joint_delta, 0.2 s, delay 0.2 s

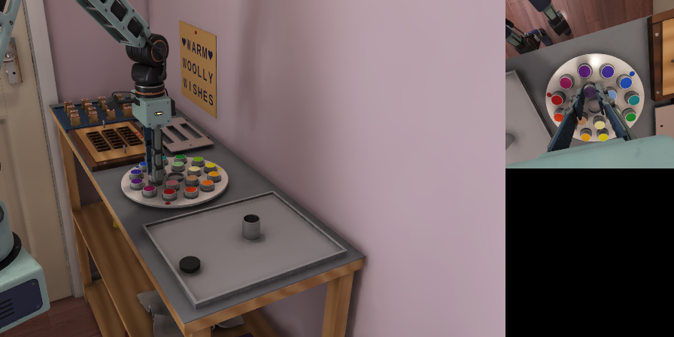R joints -33 30 -16 106 12 45 25, 476 167 53, 0 0 -100, 25 97 0, 26. Torso joints 336. Camera -102 -724 568, 64 63 -44, 71 -70 3

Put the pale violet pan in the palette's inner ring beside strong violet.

R499509501501501491501490
